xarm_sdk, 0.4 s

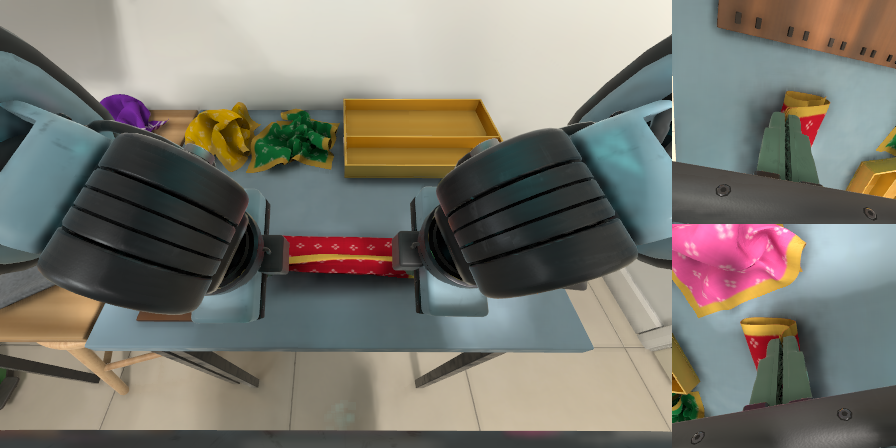R 409 -100 46, 35 0 -94, -94 2 -35, 2. L 405 90 51, 37 -1 -93, 93 1 37, 2. Base. Head 0 54. Camera 245 0 363, 58 0 -81, 0 -100 0
right.set_servo_cartesian([409.1, -99.6, 46.3, -159.5, 0.3, -90.8])
right.set_gripper_position(13)
left.set_servo_cartesian([404.5, 89.7, 50.9, 158.4, 0.4, 90.2])
left.set_gripper_position(13)
base.move(0.0, 0.0, 0.0)
head.move(0.1, 54.4)

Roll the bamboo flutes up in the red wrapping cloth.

right.set_servo_cartesian([407.0, -99.4, 40.6, -158.8, 0.3, -90.9])
right.set_gripper_position(1)
left.set_servo_cartesian([402.0, 91.2, 43.9, 157.5, 0.4, 90.2])
left.set_gripper_position(8)
